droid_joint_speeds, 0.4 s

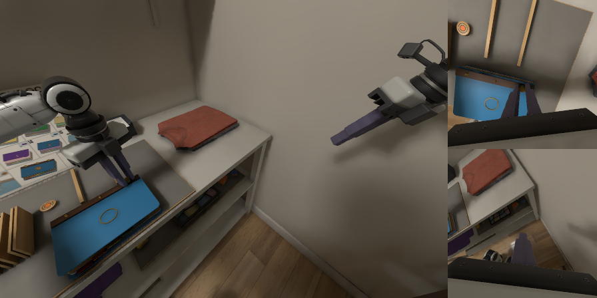R joints 110 79 -88 106 -72 85 -154, 457 -343 186, 31 33 -89, 10 -94 -31, 0. L joints 86 54 -77 103 90 -100 112, 460 273 67, 0 -1 -100, 90 -44 0, 16. Torso joints 280. Base. Camera 154 -6 437, 75 -5 -66, -7 -100 0

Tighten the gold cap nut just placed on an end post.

[0.00, 0.00, 0.00, 0.00, 0.00, -0.01, 0.00, 1.00, -0.01, 0.00, 0.00, 0.00, -0.01, 0.00, -2.09, 1.00, 0.003, 0.000, 0.000, 0.000]
